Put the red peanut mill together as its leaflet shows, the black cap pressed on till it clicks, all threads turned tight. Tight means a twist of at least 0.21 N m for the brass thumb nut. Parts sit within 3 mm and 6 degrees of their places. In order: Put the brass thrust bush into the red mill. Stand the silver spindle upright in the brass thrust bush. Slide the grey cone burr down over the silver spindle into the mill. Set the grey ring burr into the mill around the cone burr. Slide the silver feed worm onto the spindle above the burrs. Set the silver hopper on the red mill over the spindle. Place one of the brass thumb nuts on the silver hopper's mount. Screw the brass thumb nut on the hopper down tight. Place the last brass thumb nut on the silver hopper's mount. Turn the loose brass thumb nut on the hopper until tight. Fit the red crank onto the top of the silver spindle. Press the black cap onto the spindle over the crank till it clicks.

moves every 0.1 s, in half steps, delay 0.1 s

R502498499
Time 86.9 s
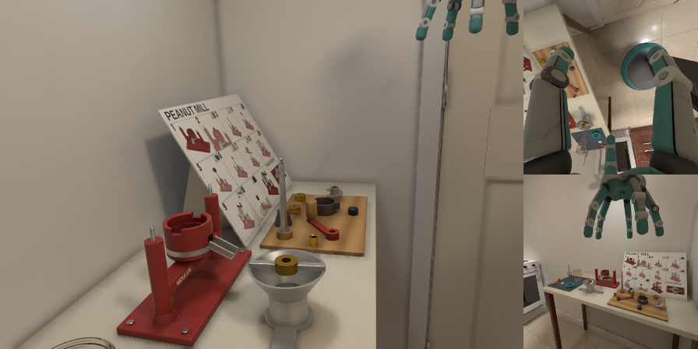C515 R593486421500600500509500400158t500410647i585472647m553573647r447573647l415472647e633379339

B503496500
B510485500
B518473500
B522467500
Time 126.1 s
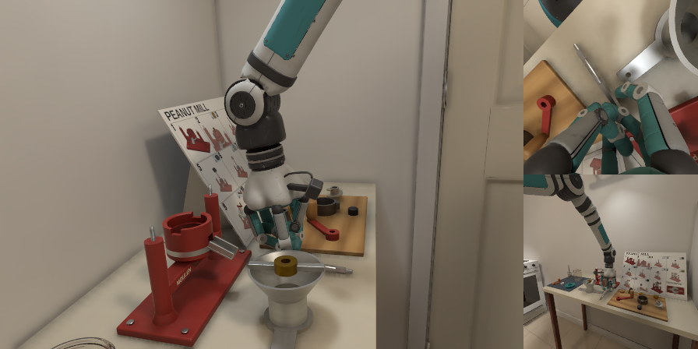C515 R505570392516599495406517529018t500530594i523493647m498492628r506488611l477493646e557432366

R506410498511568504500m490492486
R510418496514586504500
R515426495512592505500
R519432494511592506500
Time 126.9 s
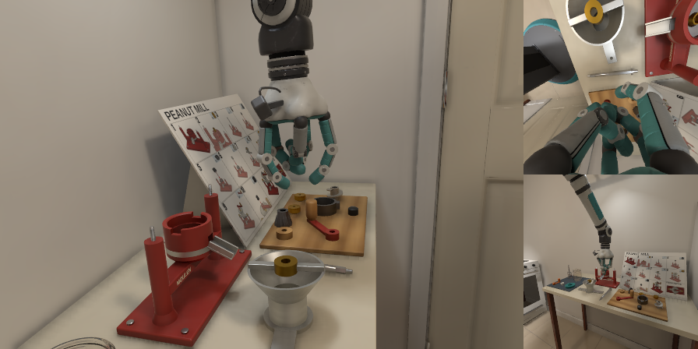C515 R510539390505600499484502599019t500530594i523493647m498491627r506488611l477493646e574403359

R554516482501550504500
R539522487501526502500
R520516493500510500500
hold
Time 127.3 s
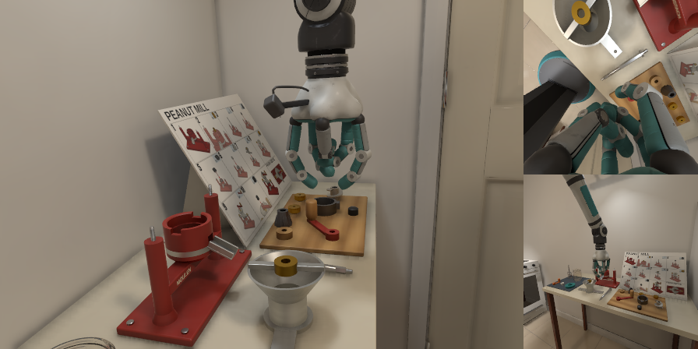C515 R522540386500600500532500595019t500531593i523493647m498491627r506488611l477493646e580398358

R503500500500500500500
R503498500
hold
Rt500497507i501500500m493495491r505497492l499499500
Rt500489520i513495504m497501500r502501502l487495504
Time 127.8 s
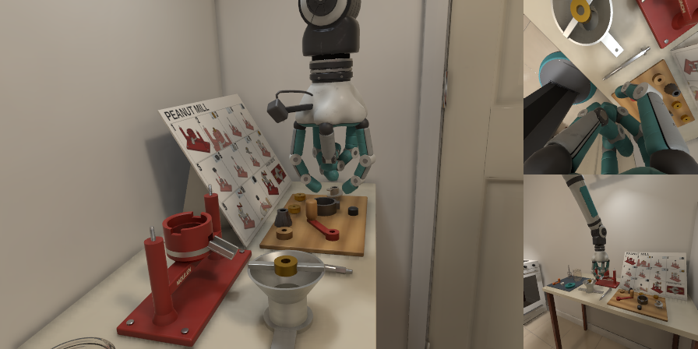C515 R523541386500600500533500594019t500530594i523493647m498491627r506488611l477493646e580398358

Rt500460549i544485505m514524518r484525531l461487506
Rt500416558i566478496m541561523r459559540l428477493
Rt500392543i568478484m546565516r447577528l429477482
Rt500414512m537552503r462557509l453485481
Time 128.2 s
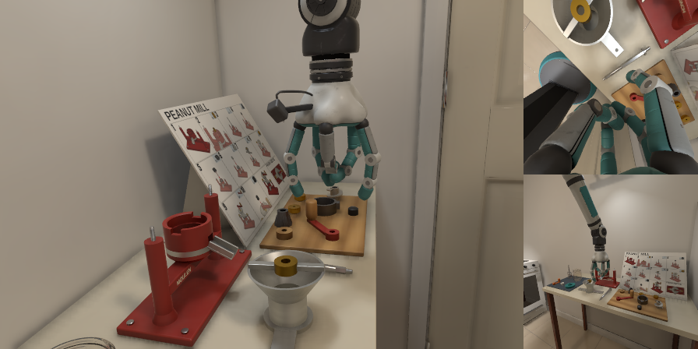C515 R523541386500600500533500594006t500500635i561480653m512515646r488507641l440480653e580398358

Rt500457496i522493487m519527496r481531497
Rt500482495i509497493m512517494r491518494l489497492
Rl493498494
R503500500t500499498i508498493m503504497r497506496l495498495
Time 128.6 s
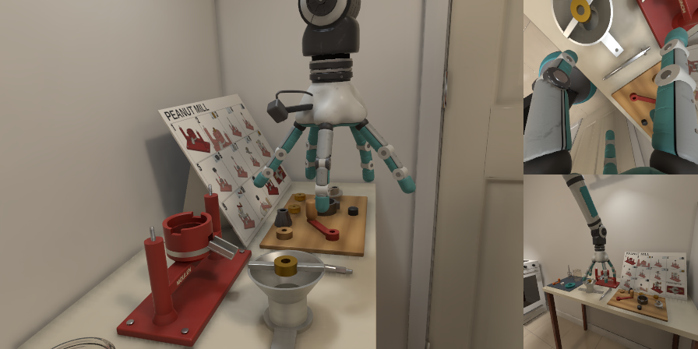C515 R523541386500600500533500594151t500414648i605466636m549567649r451566650l393465634e580398358

R503506500t500505500m498498499r501498499
R502514499t500509500m495494499r504494499
R500518500t500510500m494493500r505492500
R503518500t500511500m494492500r506492500l499500500
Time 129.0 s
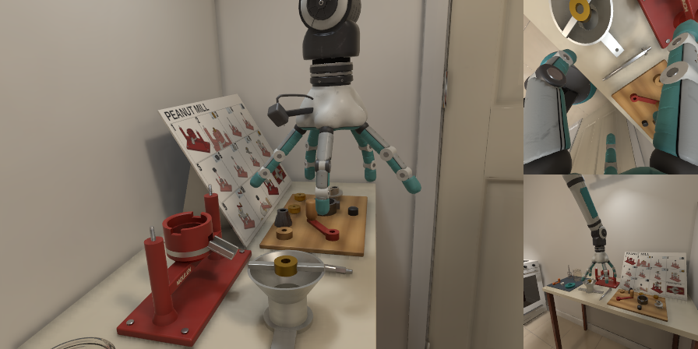C515 R523542386500600500533500594151t500416647i612464631m549568647r451568647l388463629e579399358

R503516500t500508500m494492500r506492500
R503516500t500506500m494491500r506491500
R500516500t500504500m494491500r506491500
R502518499t500505500m493491500r506491500
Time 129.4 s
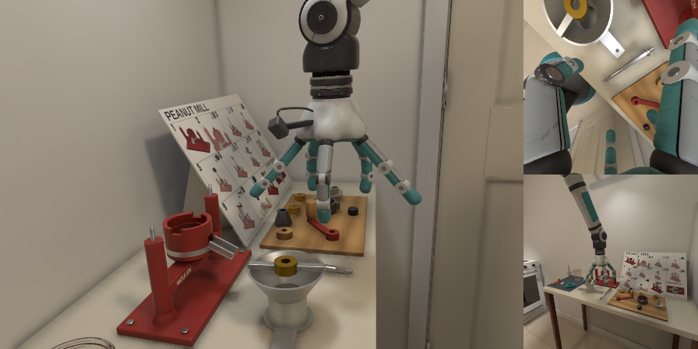C515 R523547386500600500533500594127t500428647i612464630m542558647r458558647l387463629e576401359

R502518499t500506500m493491500r507491500
R503516500t500508500m493491500r507491500
R503516500t500508500m493490500r507491500
R503516500t500508500m493490500r507491500
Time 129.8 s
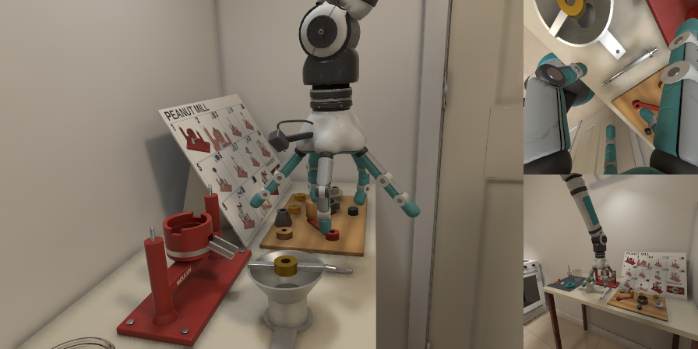C515 R523551386500600500533500594104t500435647i612464630m534547647r466547647l387463629e574404360

Rt500508500m493490498r507491499
Rt500508500m493490494r507490495
R502498499t500509500m493491490r507490491
Rt500510500m494491489r506491489
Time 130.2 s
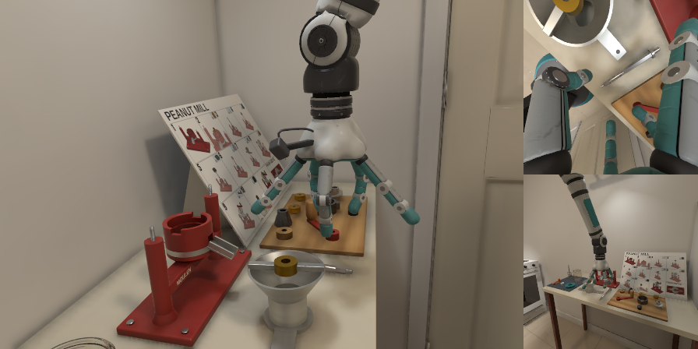C515 R523553386500600500533500594082t500444647i612464630m526536646r473538646l387463629e573405361

Rt500511496m494492491r506492490
Rt500511492m494492495r506492494
Rt500511489m494491498r506492497
Rt500510490m497495500r503495500
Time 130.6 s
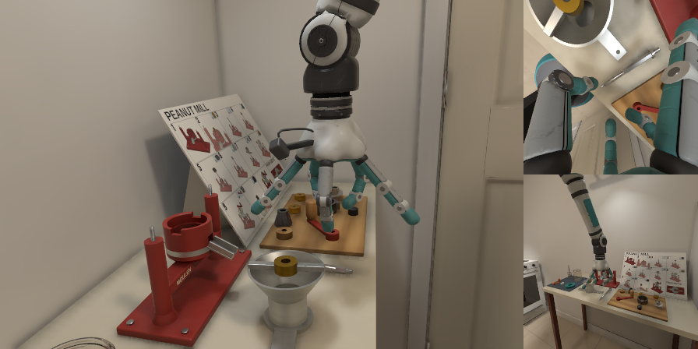C515 R523553386500600500533500594051t500459643i612464630m517524633r482525633l387463629e573405361

Rt500510494m497496500r503496500
Rt500509497r502497500
Rt500508499
Rt500506499
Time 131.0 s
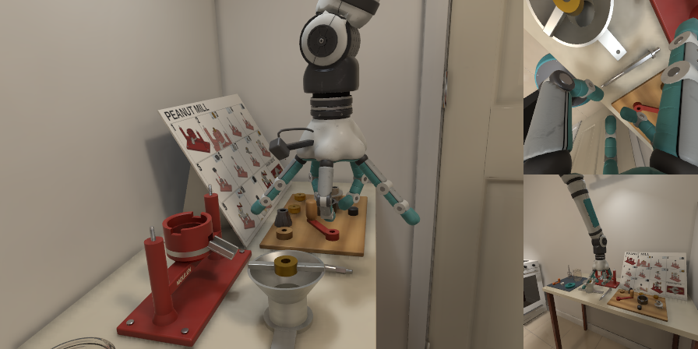C515 R523553386500600500533500594033t500472633i612464630m513518633r486519633l387463629e573405361

Rt500505500r501499500
R503508500t500503499i500499500m499498499r501498499l501500501
R501524502t500499500i501499499m500499500r500499500l501500500
R498538501t500501500
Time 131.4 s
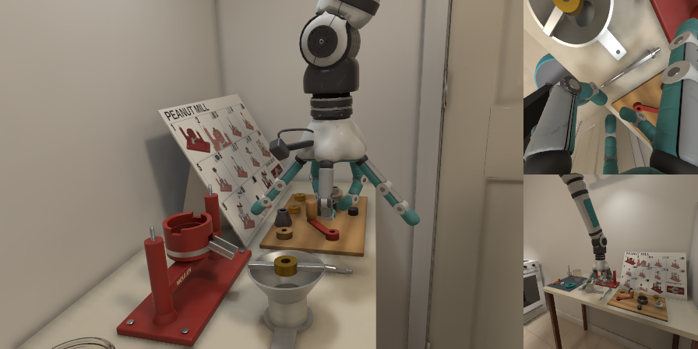C515 R523554386500600500533500594026t500479633i612464630m512517632r488517632l387463629e573406361

R498542501t500500501l499500499
R500542500t500501500l498499498
R500542500l498499498
R500542500l496499496
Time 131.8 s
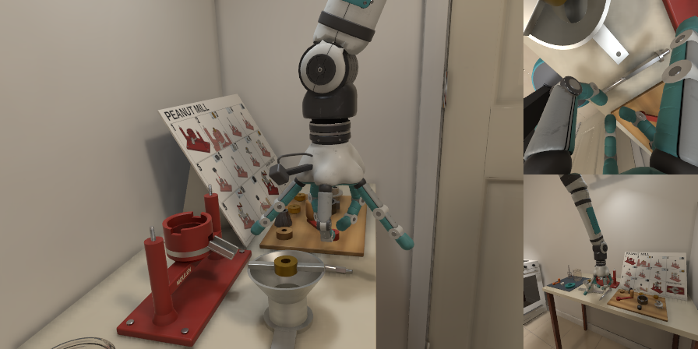C515 R522563386501600500533500594026t500479633i613463629m512517632r487517632l390464632e568412363

R500540500
R500538500
R500534500
R502528499
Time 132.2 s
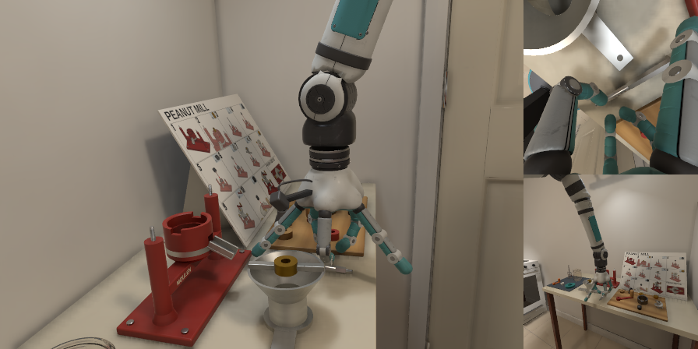C515 R522573386501600500533500594025t500479633i613463629m512517632r487517633l390464632e564419365

R503522500
R503514500
hold
R502500499
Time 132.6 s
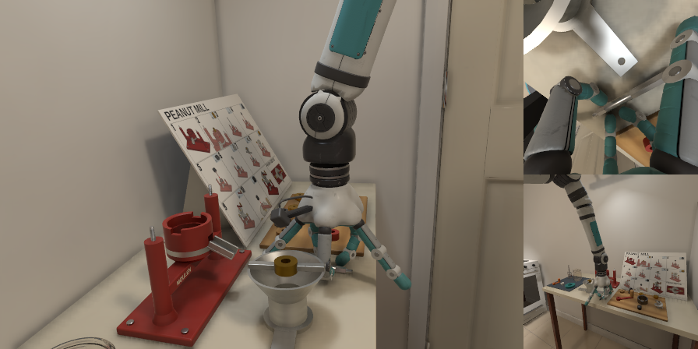C515 R522578386501600500533500594025t500479633i613463629m512517632r487517633l390464631e562424366

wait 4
R503500500
hold
R500500500
R500500500
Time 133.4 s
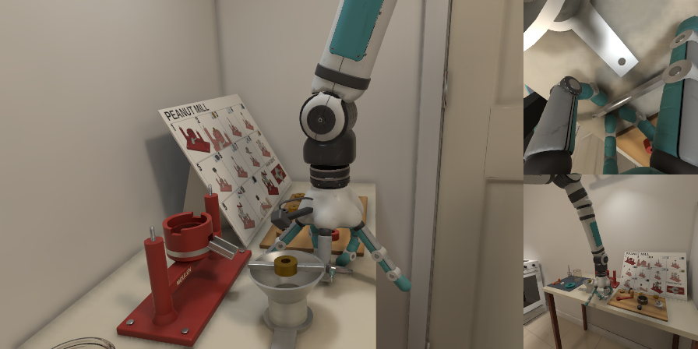C515 R522578386500600500533500594025t500479633i613463629m512517632r487517633l390464631e562424367

hold
hold
Rt500502500m499499500r501499500l498499498
Rt500505500m497496500r503496500
hold
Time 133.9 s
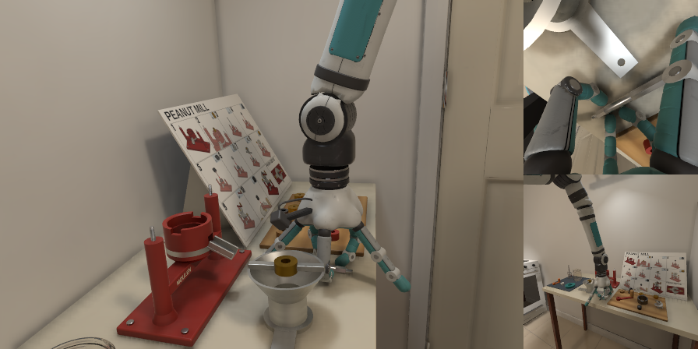C515 R522579386500600500533500594024t500480632i613463629m512516633r488516633l390464631e562424367

Rt500505500m497496500r503496500
Rt500505500m497496500r503496500
Rt500505500m497496500r503496500
Rt500505500m497496500r503496500
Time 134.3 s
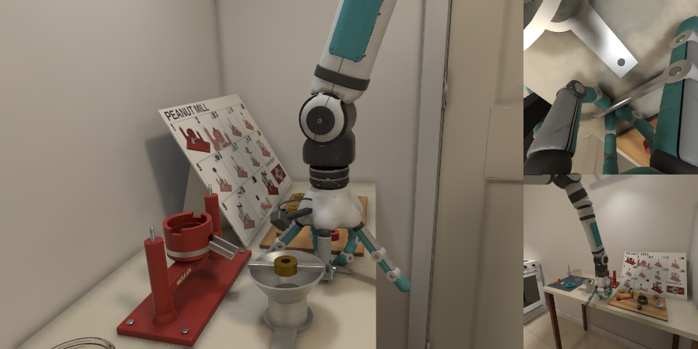C515 R522579386500600500533500594012t500486633i613463629m509511633r491511633l389464631e562424367

R502500499t500501499m499499499r501499499
Rt500503497i498501502m498498497r502498497l500500499
R503502500t500505495i495502505m497496495r503496495l503501503
Ri493503506l506502505
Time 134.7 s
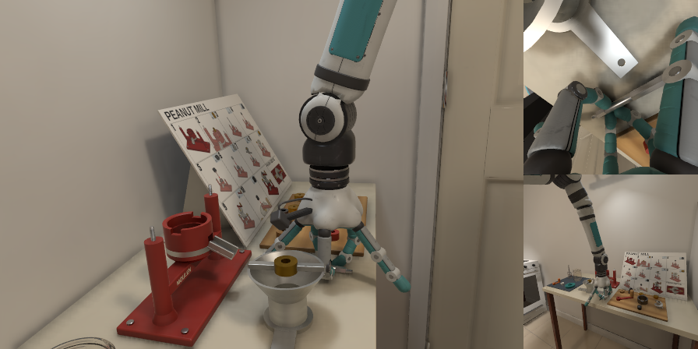C515 R522579386500600500533500594010t500487633i612463630m507511633r492511633l391464632e561424367

Rt500505496i493502506l506502505
R502500499i494502505m498496498r502496498l506502504
R502502499i494502505l505502504
Rt500505497i493502505l504502503
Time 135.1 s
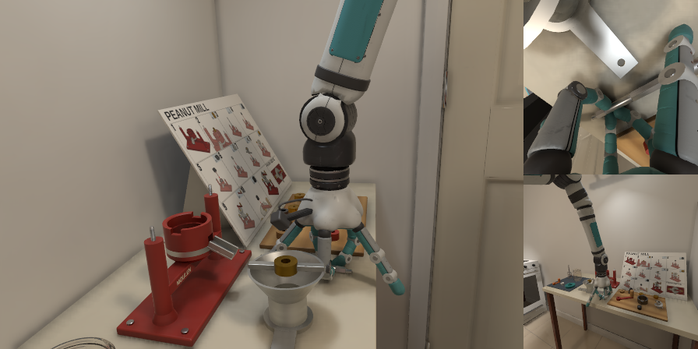C515 R522579386500600500533500594009t500488632i607465634m507511632r492510632l398467638e561424367

Ri493502505l505502503
Rl502501501
Rr502496497l502500501
Rl504501502
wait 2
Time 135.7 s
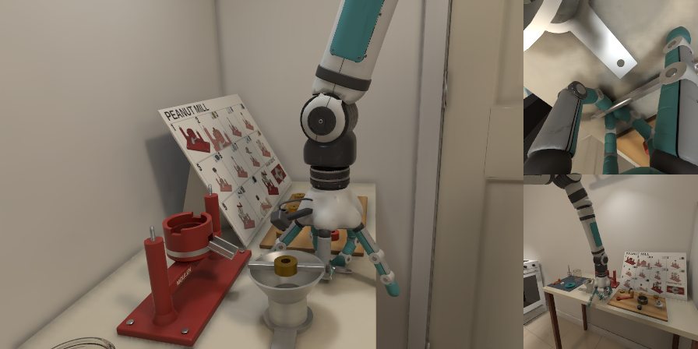C515 R522579386499600500533500594009t500488632i606466636m507510632r492510632l403469642e562424367

R503494500500500500500m499495497l504501502
R504490499
R503488500500500497500i494502504l503501501
R502484499i494502504l502501501
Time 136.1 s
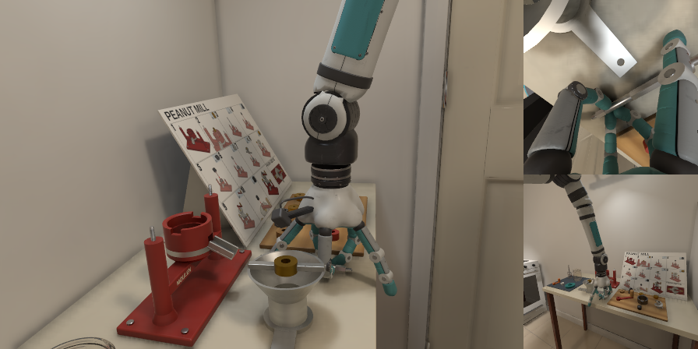C515 R522578386499600500533501594009t500488632i602467638m507510632r492510632l408470644e562423367

R500482500i494502504l502501501
R500478500
R498472501
R497466500
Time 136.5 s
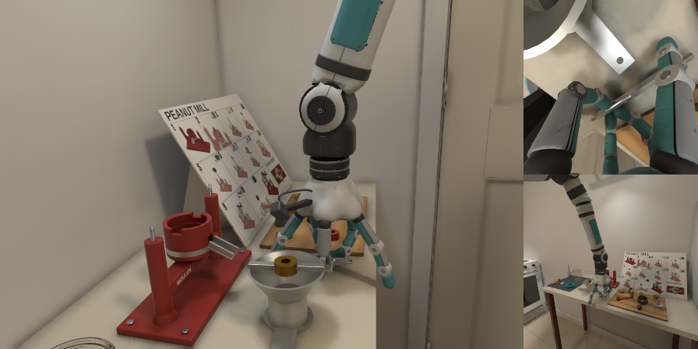C515 R522575386500600500533500594009t500488633i596469642m507510633r493510632l410471645e563421366

R496464501i499500500r500496499
R493464501
R491464502
R490466504t500506495i497501501
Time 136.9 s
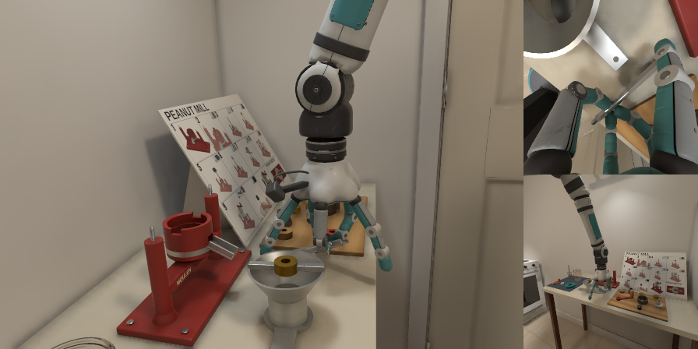C515 R520567386500600500533500594009t500487633i594469643m507511633r493510632l411471645e566416364

R488466505
R485468505i496501502m499495497r501496498
R484470506
R482470507t500506496i498501501m500500501r502494497
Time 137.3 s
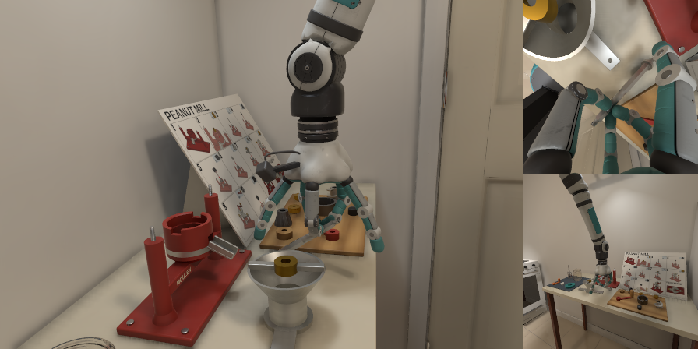C515 R517560387500600500533500594006t500488632i591470644m507506630r492510633l411471645e568412363

R481472506
R480474507m497500499r502494496
R478474508
R475474508
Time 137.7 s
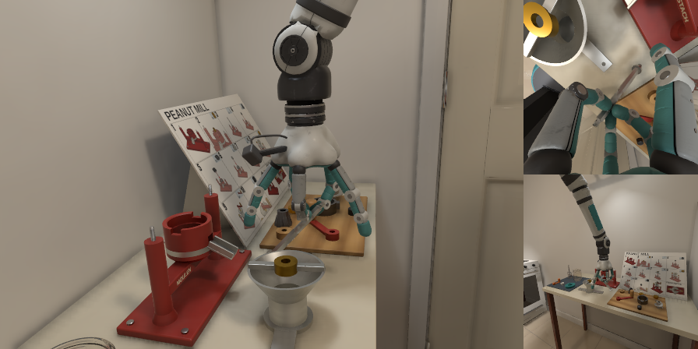C515 R513555389500600500533500594006t500489632i589471645m506506631r492511634l411471645e569411362

R475480508
R477482510
R484476506
R491468502
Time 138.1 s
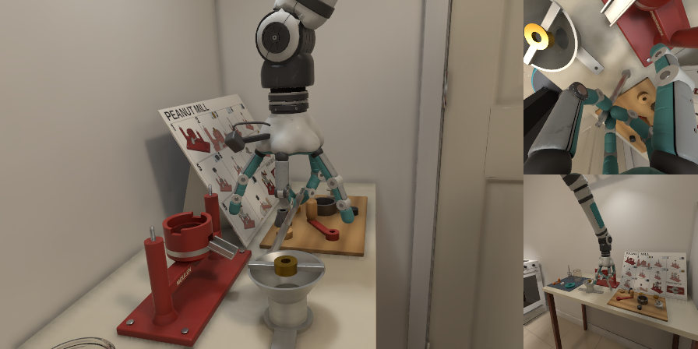C515 R507550391500600500533500594005t500489632i589471645m505506630r492511634l411471645e568411362

R497460500t500504496r503493494
R502462499
R503476500
hold
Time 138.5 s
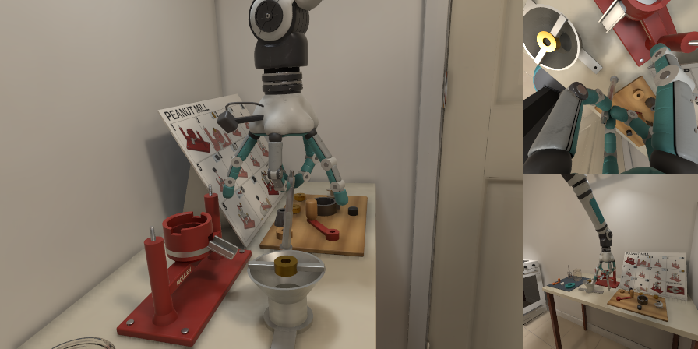C515 R506543391500600500533500594005t500489632i589471645m504506629r491511634l411471645e571408361

hold
hold
R502474499
R499452498
